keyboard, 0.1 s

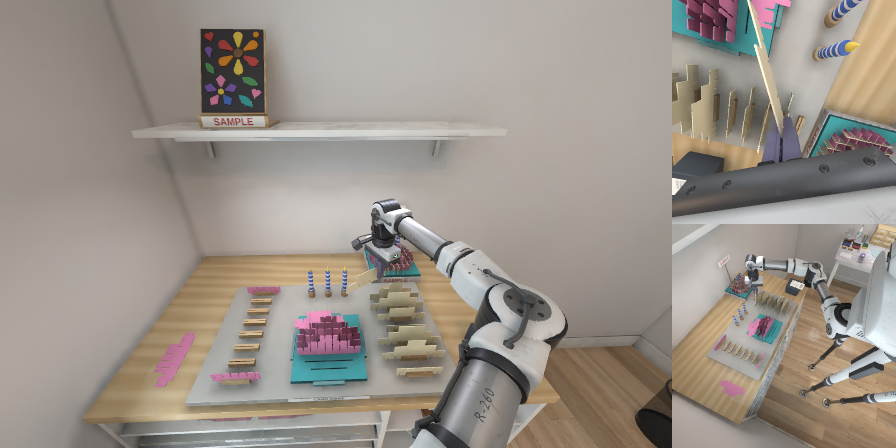R 140 496 557, 1 100 0, -51 0 86, 1. Base. Camera 653, 0 49 87, 100 0 0

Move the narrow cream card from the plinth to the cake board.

> d20 f5 w10 e5 x1
